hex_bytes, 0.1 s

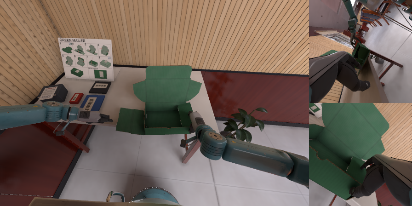R 184 507 308, 2 93 37, 6 -37 93, 45, tips 14 8 124, 15 93 125, 6 45 64. L -256 513 322, 33 88 34, -94 32 9, 28, tips 15 -17 124, 16 -77 126, 7 -44 74. Base. Head 3 49. Camera 1358, 0 75 66, 100 0 0

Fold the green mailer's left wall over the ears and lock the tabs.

800800800800800800AED80080080080080080080080080083882F87F8187FC7F7B66800800800800800800800800800800800800800800
